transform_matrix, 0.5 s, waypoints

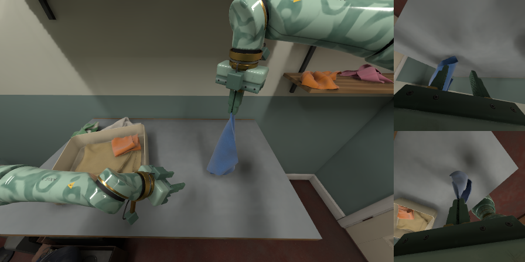R 492 -107 356, 4 -1 -100, -58 -81 -2, 3. L 389 73 139, 50 -50 -71, 71 71 0, 50. Base. Head 0 40. Camera 154 0 556, 77 0 -64, 0 -100 0
right matrix: 0.812 -0.582 0.039 0.492 -0.583 -0.813 -0.005 -0.107 0.035 -0.019 -0.999 0.356; gripper: 0.003
left matrix: -0.501 0.706 0.501 0.389 0.496 0.708 -0.502 0.073 -0.709 -0.003 -0.705 0.139; gripper: 0.050
base: 0.000 0.000 0.000
head: 0.001 0.698

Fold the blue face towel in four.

right matrix: 0.811 -0.584 0.039 0.492 -0.585 -0.811 -0.005 -0.107 0.035 -0.019 -0.999 0.356; gripper: 0.000
